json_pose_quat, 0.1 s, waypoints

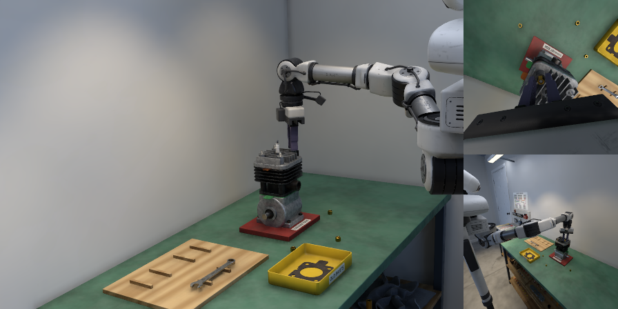R 776 -329 249, 1 0 -100, -66 75 0, 20. Base. Camera -61 1241 680, 54 -80 -25, -84 -55 -6
{"arm": {"position": [0.776, -0.329, 0.249], "rotation": [0.003, -0.351, 0.936, -0.001], "gripper": 0.020}, "base": [0.000, 0.000, 0.000]}

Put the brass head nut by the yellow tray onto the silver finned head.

{"arm": {"position": [0.775, -0.326, 0.276], "rotation": [0.004, -0.435, 0.900, -0.001], "gripper": 0.024}}
